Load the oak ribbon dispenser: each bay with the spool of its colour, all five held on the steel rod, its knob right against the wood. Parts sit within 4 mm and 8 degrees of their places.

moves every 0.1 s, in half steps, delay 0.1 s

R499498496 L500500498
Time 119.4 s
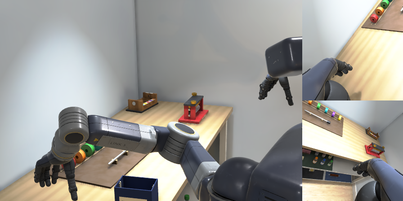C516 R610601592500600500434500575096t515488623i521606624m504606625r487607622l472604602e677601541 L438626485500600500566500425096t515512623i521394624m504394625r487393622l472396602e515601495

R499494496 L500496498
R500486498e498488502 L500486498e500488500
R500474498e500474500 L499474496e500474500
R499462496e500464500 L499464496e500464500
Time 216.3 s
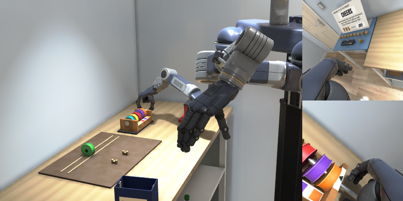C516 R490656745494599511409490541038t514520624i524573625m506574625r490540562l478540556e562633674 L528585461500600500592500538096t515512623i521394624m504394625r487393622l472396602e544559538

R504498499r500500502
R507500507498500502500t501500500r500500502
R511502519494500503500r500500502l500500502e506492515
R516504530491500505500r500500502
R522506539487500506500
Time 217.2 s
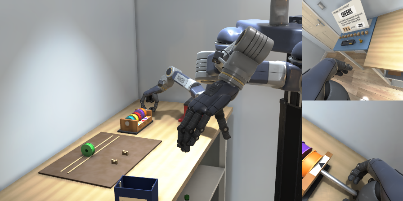C516 R495659756488599496410490542039t515520624i524573625m506574625r490540566l479539560e562626684 L528585461500600500592500538096t515512623i521394624m504394625r487393622l472396602e544559538

R516502526493500505500
R511500517496500503500
R507500507
hold
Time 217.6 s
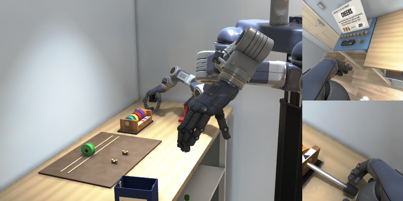C516 R498660762484598489410490543039t515520624i524573625m506574625r490540566l479539560e562620690 L528585461500600500592500538096t515512623i521394624m504394625r487393622l472396602e544559538

R502498500
hold
Rt500504500i500496500m500496500
R500496500t500505500i500495500m500495500
R500494502500498500500i500495500m500495500
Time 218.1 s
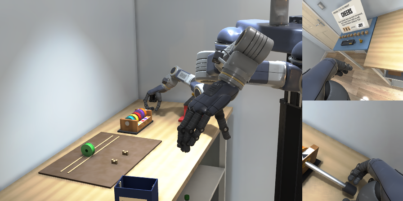C516 R498660763484598489410490543035t515521624i524571625m506572625r490540566l479539560e562620690 L528585461500600500592500538096t515512623i521394624m504394625r487393622l472396602e544559538

Rt500504500i500495500m500495500
Rt500504500i500495500m500495500
Rt500504500i500495500m500495500
Rt500504500i500495500m500495500
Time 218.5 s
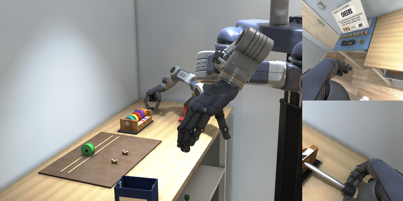C516 R498660763484598488410490542024t515526624i524565625m506565625r490540566l479539560e561619691 L528585461500600500592500538096t515512623i521394624m504394625r487393622l472396602e544559538

Rt500504500i500495500m500495500
Rt500502500i500495500m500494500
Rt500505499i499498499m500498499
Rt501514496i499495498m500495497r500500497l500501498
